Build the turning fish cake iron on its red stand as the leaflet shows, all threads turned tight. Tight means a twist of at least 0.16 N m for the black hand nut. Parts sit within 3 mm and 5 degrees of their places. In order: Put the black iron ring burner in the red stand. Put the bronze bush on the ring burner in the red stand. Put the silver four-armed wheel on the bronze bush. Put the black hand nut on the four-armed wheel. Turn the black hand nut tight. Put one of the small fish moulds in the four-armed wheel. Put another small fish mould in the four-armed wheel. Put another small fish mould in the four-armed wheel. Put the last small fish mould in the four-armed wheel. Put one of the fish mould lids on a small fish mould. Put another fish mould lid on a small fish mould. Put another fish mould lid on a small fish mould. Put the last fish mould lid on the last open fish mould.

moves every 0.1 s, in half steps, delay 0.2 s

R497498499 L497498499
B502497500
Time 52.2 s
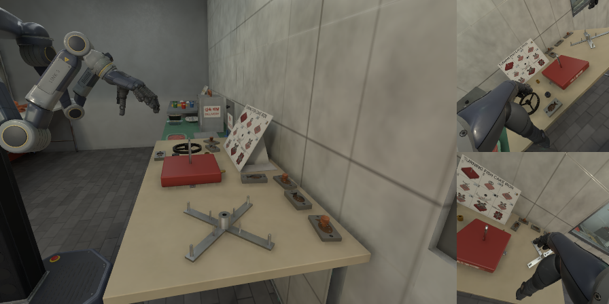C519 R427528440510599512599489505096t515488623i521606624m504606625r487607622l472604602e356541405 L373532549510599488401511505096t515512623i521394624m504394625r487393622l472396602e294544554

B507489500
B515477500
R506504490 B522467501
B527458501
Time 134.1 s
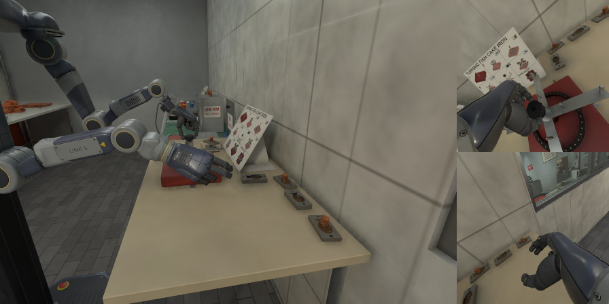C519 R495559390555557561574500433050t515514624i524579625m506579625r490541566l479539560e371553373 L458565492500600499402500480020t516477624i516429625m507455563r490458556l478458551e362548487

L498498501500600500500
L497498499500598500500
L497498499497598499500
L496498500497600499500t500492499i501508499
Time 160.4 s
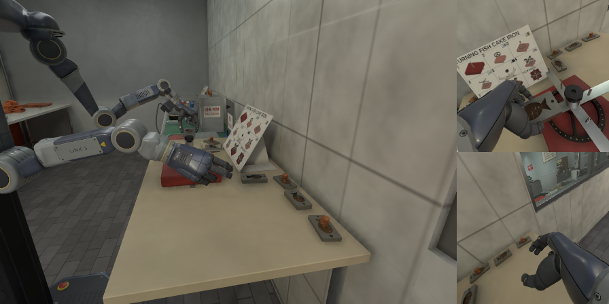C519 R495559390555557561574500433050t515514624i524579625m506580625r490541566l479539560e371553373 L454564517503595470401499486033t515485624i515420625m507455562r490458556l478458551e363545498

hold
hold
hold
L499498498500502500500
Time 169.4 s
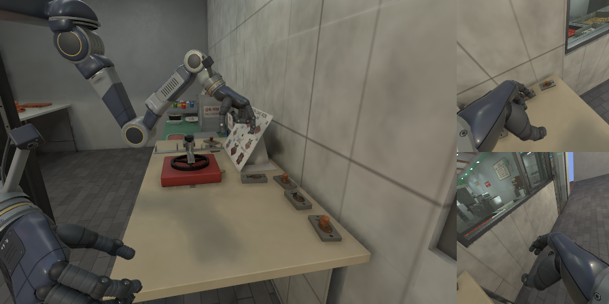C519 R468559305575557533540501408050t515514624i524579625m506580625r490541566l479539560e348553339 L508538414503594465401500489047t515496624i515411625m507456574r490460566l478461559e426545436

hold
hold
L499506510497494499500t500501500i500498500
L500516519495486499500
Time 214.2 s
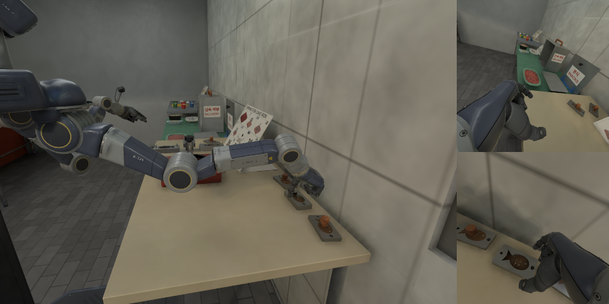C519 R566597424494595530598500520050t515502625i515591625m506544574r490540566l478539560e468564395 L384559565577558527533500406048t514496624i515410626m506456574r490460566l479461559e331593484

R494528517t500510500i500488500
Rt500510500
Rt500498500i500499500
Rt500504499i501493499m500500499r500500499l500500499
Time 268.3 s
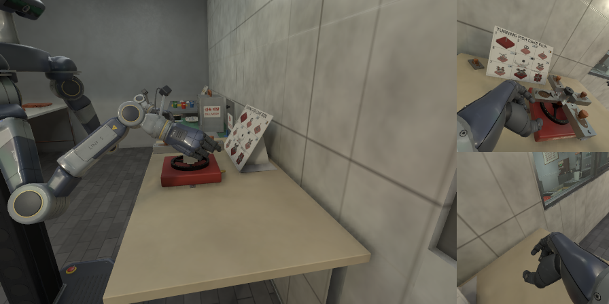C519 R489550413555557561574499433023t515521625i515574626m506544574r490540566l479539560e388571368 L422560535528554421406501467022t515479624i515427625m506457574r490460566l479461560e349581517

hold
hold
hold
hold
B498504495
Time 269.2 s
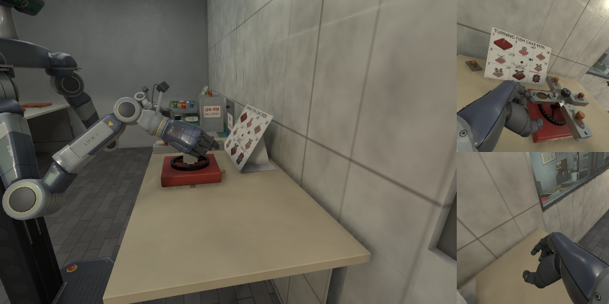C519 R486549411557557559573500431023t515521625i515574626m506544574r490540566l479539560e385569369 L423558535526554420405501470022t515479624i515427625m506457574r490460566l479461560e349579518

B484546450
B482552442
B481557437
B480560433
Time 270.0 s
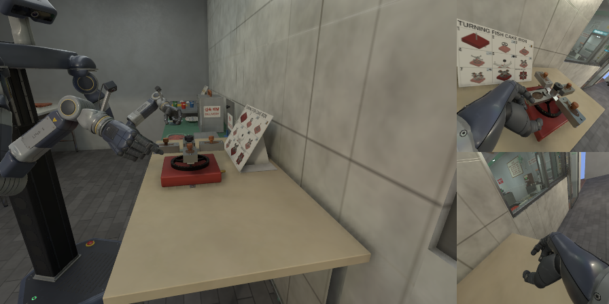C519 R447549400573557537545500411023t515521625i515574626m506544574r490540566l479539560e341569393 L430559538497554416400501504022t515479624i515427625m506457574r490460566l479461560e354579546

L500500500 B480560434
B481556438
B483550444
B485544451
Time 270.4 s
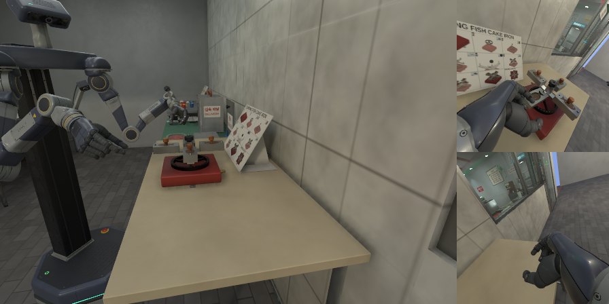C519 R423548401579557521525499403023t515521625i515574626m506544574r490540566l479539560e317569416 L435559540480554418403501524022t515479624i515427625m506457574r490460566l479461560e363579563

B487536459
B490528468
B493519479
B496510489
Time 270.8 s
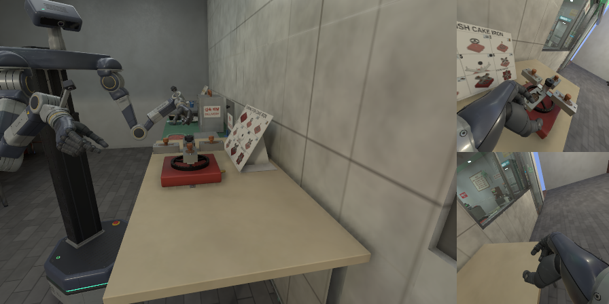C519 R407548404581557509511499401023t515521625i515574626m506544574r490540566l479539560e303569435 L438559539468554422407501538022t515479624i515427625m506457574r490460566l479461560e371579573

hold
hold
hold
hold
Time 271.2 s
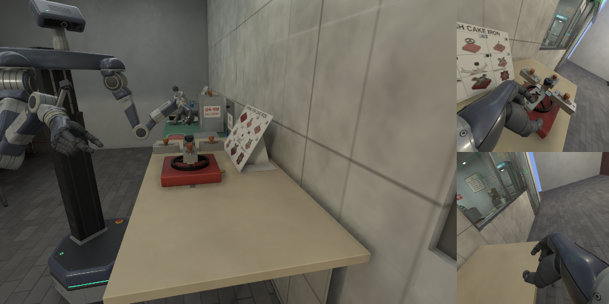C519 R404549404582557507508500400023t515521625i515574626m506544574r490540566l479539560e300569441 L439559539466554423409501541022t515479624i515427625m506457574r490460566l479461560e373579576

hold
hold
hold
hold
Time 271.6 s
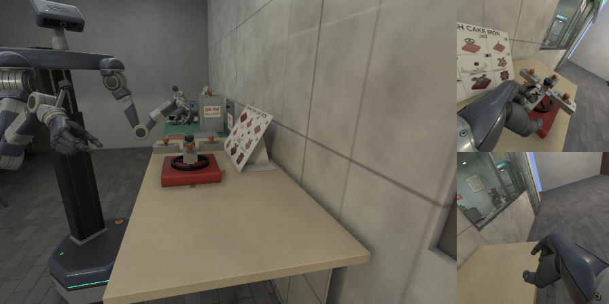C519 R404548404582557507509500400023t515521625i515574626m506544574r490540566l479539560e300569440 L439559539466554423409501541022t515479624i515427625m506457574r490460566l479461560e373579576

L506502515500494500500t500502500i500499500
L515508533500488500500
L527516554500480500500
L536520569502472499500
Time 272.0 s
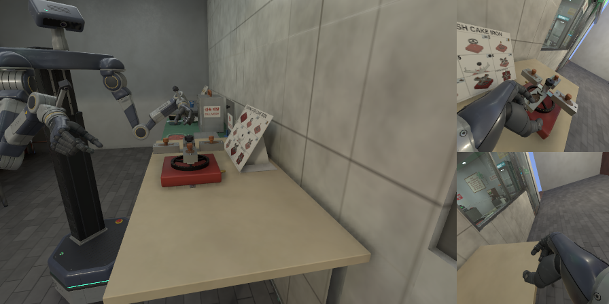C519 R404549404582557507509500400023t515521625i515574626m506544574r490540566l479539560e300569440 L440559541468554422407501538024t515480624i515426625m506457574r490460566l479461560e373579576

L541522578502468499500
L543522581502468499500
L543522581502468499500
L545522580500468500500
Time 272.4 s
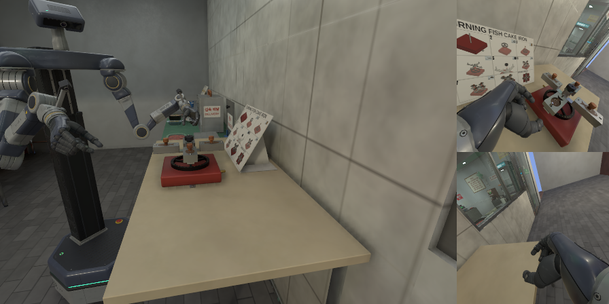C519 R404548404582557507509500400023t515521625i515574626m506544574r490540566l479539560e300569440 L449564556485554417402501518025t515481624i515426625m506457574r490460566l479461560e372580577

L544524578500468500500
L542524579503466501500
L542522579503466501500
L544522578502466499500
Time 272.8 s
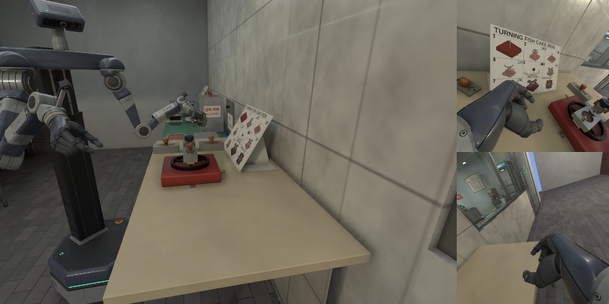C519 R404549404582557507509500400023t515521625i515574626m506544574r490540566l479539560e300569440 L460569573505555416400500494025t515481624i515426625m506457574r490460566l479461560e373579580

L544522578502466499500
L544522578502468499500
L544524578501468502500
L544524578501466502500
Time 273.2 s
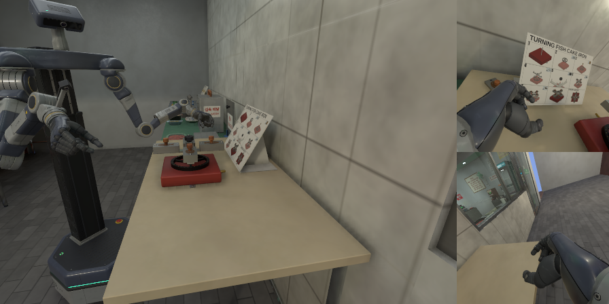C519 R404548404582557507509500400023t515521625i515574626m506544574r490540566l479539560e300569440 L471575591526556421405500469025t515481624i515426625m506457574r490460566l479461560e375578581

L543522577502466499500
L543520577502466499500
L545522576503466501500
L545522576503466501500
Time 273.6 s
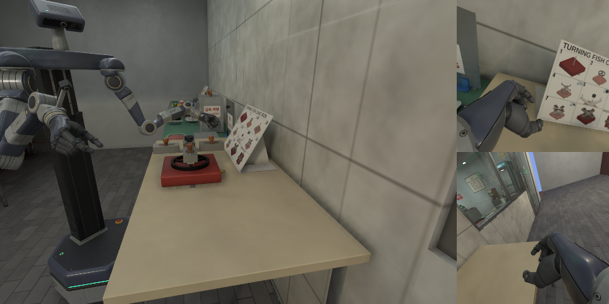C519 R404548404582557507509500400023t515521625i515574626m506544574r490540566l479539560e300569440 L482580609544556430415500447025t515481624i515426625m506457574r490460566l479461560e379576584

L544522574500468500500
L540520567500470500500
L530514550501476502500
L519508533503484501500
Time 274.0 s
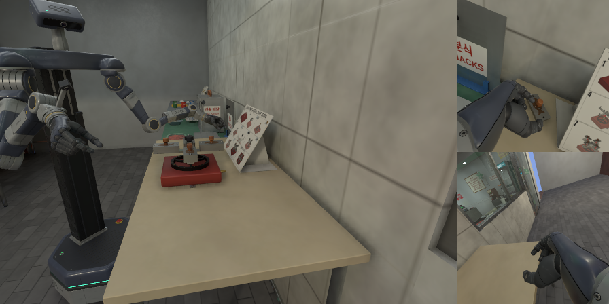C519 R404548404582557507509500400023t515521625i515574626m506544574r490540566l479539560e300569440 L492585626559557442430500429025t515481624i515426625m506457574r490460566l479461560e385572586

L509504515502492499500
L500502504
L497500499500498500500
hold
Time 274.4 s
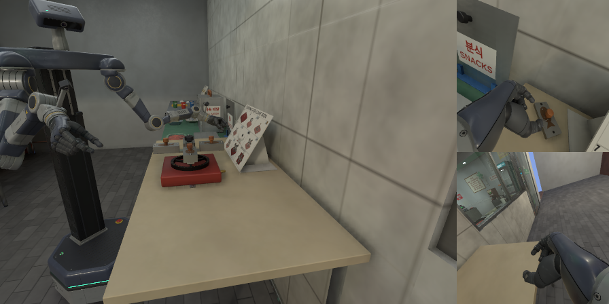C519 R404548404582557507509500400023t515521625i515574626m506544574r490540566l479539560e300569440 L496588632564557448437500422025t515481624i515426625m506457574r490460566l479461560e388570588

hold
hold
L508504493
L521510485
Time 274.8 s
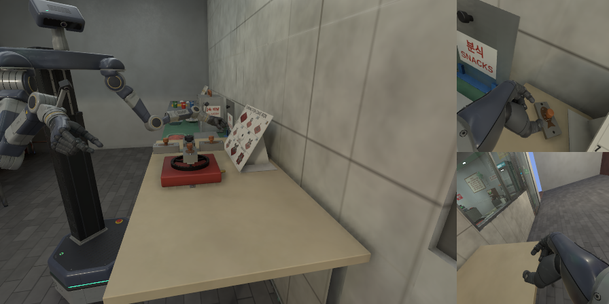C519 R404548404582557507509500400023t515521625i515574626m506544574r490540566l479539560e300569440 L496588632564557449438500422025t515481624i515426625m506457574r490460566l479461560e388570588

L539518475
L551526468
L550534466
L543538470t500496500i500504500
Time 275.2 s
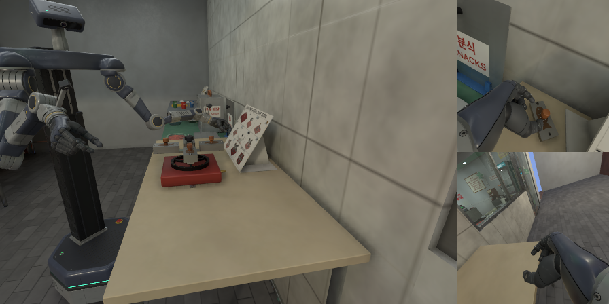C519 R404548404582557507509500400023t515521625i515574626m506544574r490540566l479539560e300569440 L503591628564557449437500422025t515481624i515426625m506457574r490460566l479461560e390568588

L527534479t500488500i500512500
L512526488
L502512496502500499500t500490500i501512500
L499502498t500497500i500501499
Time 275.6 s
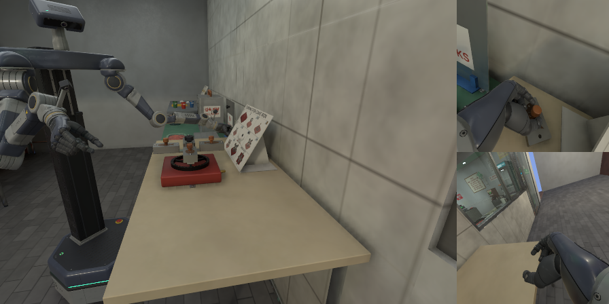C519 R404549404582557507509500400023t515521625i515574626m506544574r490540566l479539560e300569440 L511599623564557449437500422014t515473624i515433626m506457574r490460566l479461560e395564588

Lt501495498i501508497m500500499r500500499l500500499
Lt501486495i502515494m500500497r500500497l501500497
Lt501482493i503521492
Li503520493m500500497r500500497l501499497
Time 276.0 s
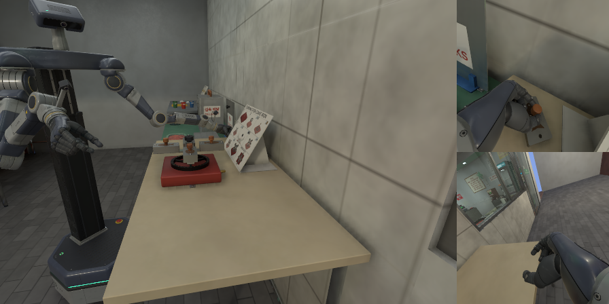C519 R404548404582557507509500400023t515521625i515574626m506544574r490540566l479539560e300569440 L512600622564558449437501422009t515470624i516436625m506456573r490460566l479461559e396564588

Lt502481494m500500497r500500497
Lm500500497r500500497l500500498
L496496500m500500497r500500497l500500498
L486484508
L473468514m500500497r500499497l500499498
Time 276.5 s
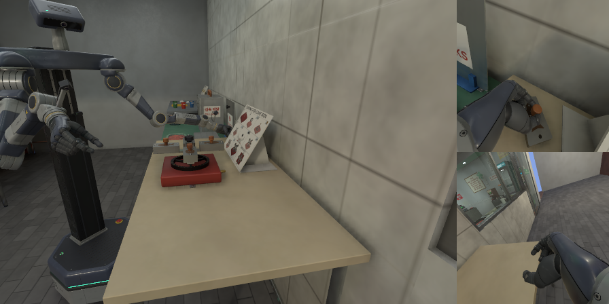C519 R404548404582557507509500400023t515521625i515574626m506544574r490540566l479539560e300569440 L512600622564558449437501422008t515470624i515438625m506456569r490460561l479460555e396564588

L454448509499498498500
L435438492499494498500m500500497l500499498
L424438470500490500500r499499498
L422444451500490500500
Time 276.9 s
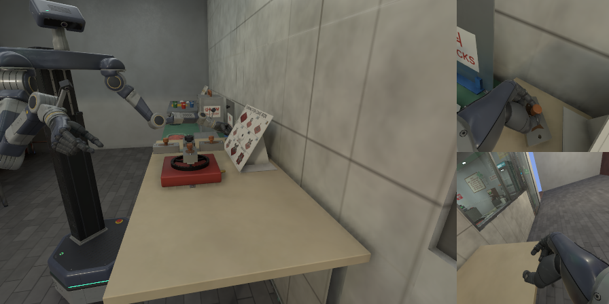C519 R404548405582558507509499400023t515521625i515574626m506544574r490540566l479539560e300569440 L506595624564557449438500422008t515470624i515438625m506456566r490459558l479459553e392568586

L424450438500490500500m500499499r500499499l500499499
L427456432500488500500
L428458429499488498500
L428458429497488499500
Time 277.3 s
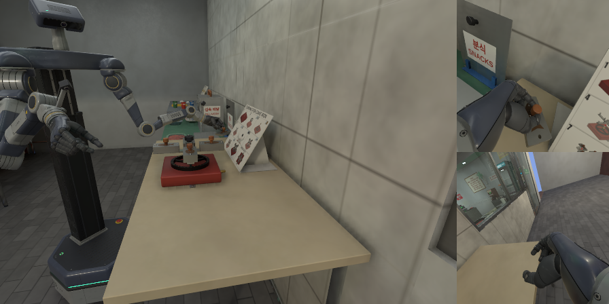C519 R404549404582557507508500400023t515521625i515574626m506544574r490540566l479539560e300569440 L490583615568558455444501417008t515470624i515438625m506456564r490458556l478458551e377578576

L428458429497488499500
L428460429500488500500
L428462429500488500500
L429460428500488500500
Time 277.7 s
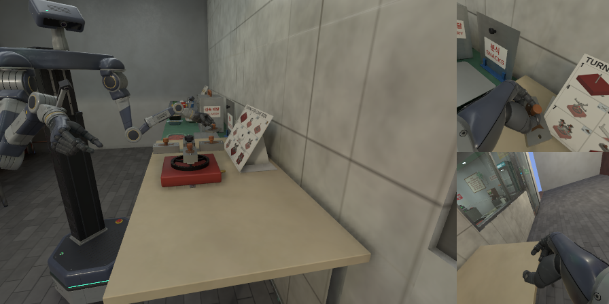C519 R404548404582557507508500400023t515521625i515574626m506544574r490540566l479539560e300569440 L475575600572558462453500412008t515470624i515438625m506455563r490458556l478458551e361583570

L429460428500488500500
L429462428500488500500
L433464426498488501500
L437466421498486501500
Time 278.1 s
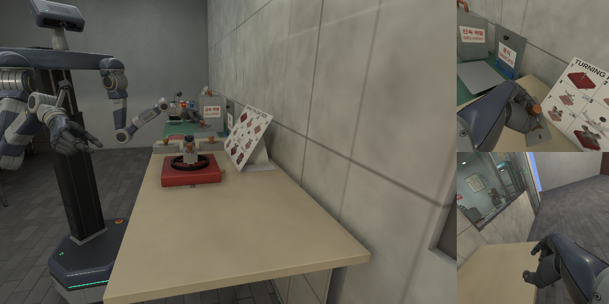C519 R404549404582557507508500400023t515521625i515574626m506544574r490540566l479539560e300569440 L459566585576558470462501407008t515470624i515438625m506455563r490458556l478458551e347585571

L442472414500484500500
L448478408500482500500
L456484403500480500500
L465490398500478500500
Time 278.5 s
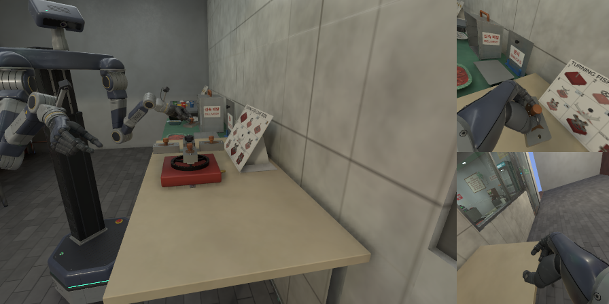C519 R404549404582557507508500400023t515521625i515574626m506544574r490540566l479539560e300569440 L446560568579558478473500404008t515470624i515438625m506455563r490458556l478458551e344585574

L472496394500478500500
L478500392498478501500
L483502394498478501500
L490504397500476500500e523470402
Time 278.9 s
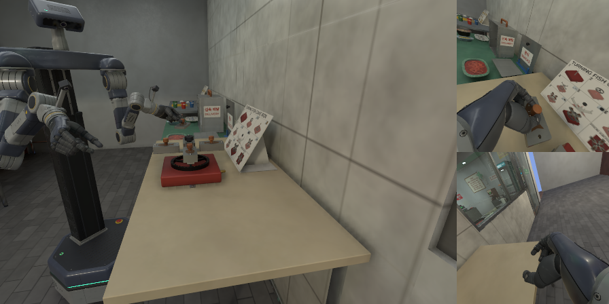C519 R404549404582557507508500400023t515521625i515574626m506544574r490540566l479539560e300569440 L438557547581557492490500401008t515470624i515438625m506455563r490458556l478458551e355583564

L489504399500476500500e488462386
L486506401501480502500e469454386
L488506421501486502500e471456412
L493504449498490501500e481466441
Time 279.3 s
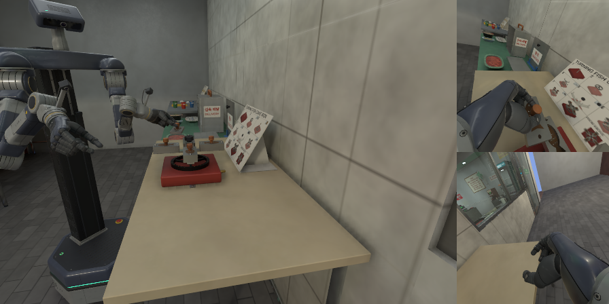C519 R404549404582557507508500400023t515521625i515574626m506544574r490540566l479539560e300569440 L435559525582557507508500400008t515470624i515438625m506455563r490458556l478458551e359577544

L496502477e488480468
L498504497e490492487
L499504503500500500500
hold
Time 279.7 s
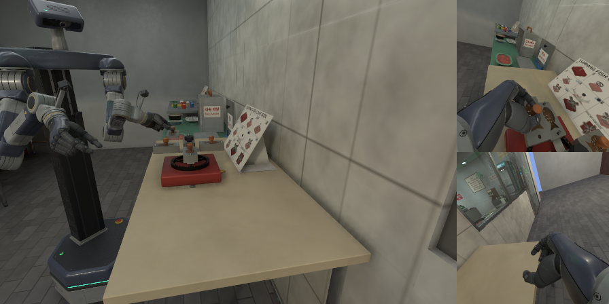C519 R404549404582557507508500400023t515521625i515574626m506544574r490540566l479539560e300569440 L433560513580558514517500401008t515470624i515438625m506455563r490458556l478458551e355570530

hold
hold
hold
L501498506
hold
